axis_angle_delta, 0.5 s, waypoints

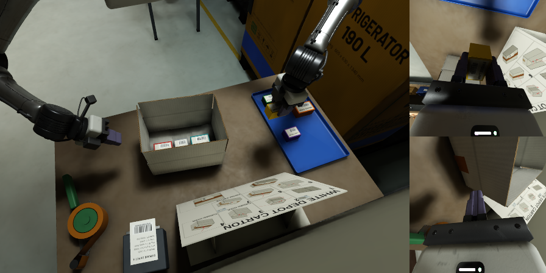R 414 -237 186, 9 66 -74, 10 74 67, 0. L 491 283 231, 0 -4 -100, 100 -2 0, 36. Base. Camera 820 -102 808, -46 18 -87, 33 94 2

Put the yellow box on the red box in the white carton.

right position: 0.0 0.0 0.0
left position: -3.4 -19.5 3.0; rotation: 0.05 0.03 -1.00 4.0; gripper: 2.4
base: 0.0 0.0 0.0
